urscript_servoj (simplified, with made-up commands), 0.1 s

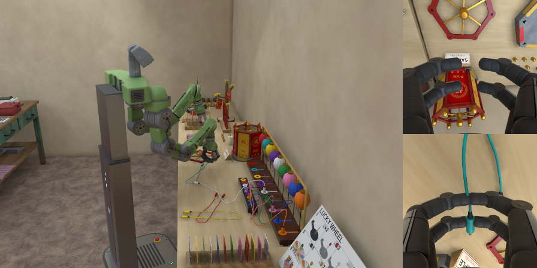R joints -28 9 37 65 122 146 22, 494 28 46, -1 0 -100, -62 79 1, 0, tips 19 -4 128, 18 5 129, -18 11 128, -18 -11 128. L joints 6 -1 72 65 106 163 -10, 562 248 233, 29 3 -96, 33 94 13, 21, tips 19 18 131, 18 -18 131, -18 -19 131, -18 19 131. Torso joints 648. Base. Camera -488 -1856 1019, 41 84 -34, 90 -44 0
right: servoj([-0.4955, 0.1580, 0.6544, 1.1388, 2.1239, 2.5498, 0.3798])
right: rq_move(255)
right: set_thumb([0.019, -0.004, 0.128])
right: set_index([0.018, 0.005, 0.129])
right: set_middle([-0.018, 0.011, 0.128])
right: set_ring([-0.018, -0.011, 0.128])
left: servoj([0.1001, -0.0227, 1.2541, 1.1278, 1.8526, 2.8476, -0.1701])
left: rq_move(213)
left: set_thumb([0.019, 0.018, 0.131])
left: set_index([0.018, -0.018, 0.131])
left: set_middle([-0.018, -0.019, 0.131])
left: set_ring([-0.018, 0.019, 0.131])
set_torso([0.648])
set_base([0.000, 0.000, 0.0000])

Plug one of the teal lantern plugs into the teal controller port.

right: servoj([-0.4930, 0.1433, 0.7086, 1.1155, 2.0697, 2.6020, 0.3305])
right: set_thumb([0.019, 0.016, 0.112])
right: set_index([0.018, -0.026, 0.100])
right: set_middle([-0.018, -0.020, 0.103])
right: set_ring([-0.018, 0.020, 0.103])
